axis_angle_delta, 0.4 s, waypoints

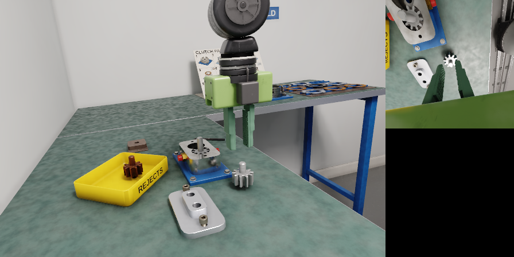R 852 110 77, 0 0 -100, -93 -37 0, 24. Base. Camera 886 571 260, 11 -95 -29, -99 -9 -8

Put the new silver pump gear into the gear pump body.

position: -0.5 1.1 -3.7; rotation: 0.81 0.58 0.10 0.4
base: 0.0 0.0 0.0
